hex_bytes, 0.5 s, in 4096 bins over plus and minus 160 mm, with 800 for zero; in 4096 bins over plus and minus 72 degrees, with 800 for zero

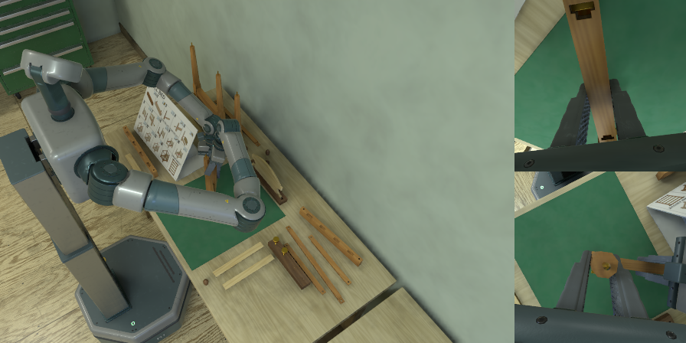R -171 1394 1053, -35 94 1, 4 0 100, 24. L -167 1598 1176, -1 95 -31, 100 0 -5, 26. Base. Camera 2448, 1 80 60, 100 -2 0

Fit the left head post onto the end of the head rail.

8038317F98027FA801FFF80F7FA7F8800800800FE4800800800
